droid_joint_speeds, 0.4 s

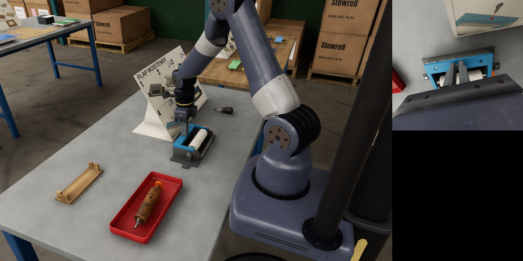R joints 26 44 95 -1 40 147, 447 -186 67, 0 -1 -100, 14 -99 1, 10. Torso joints 589. Base. Camera 47 678 684, 32 -78 -54, -92 -38 1

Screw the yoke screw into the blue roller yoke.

[0.00, 0.00, -0.01, 0.01, 0.02, 0.76, 0.78, 0.000, 0.000, 0.000, 0.000]
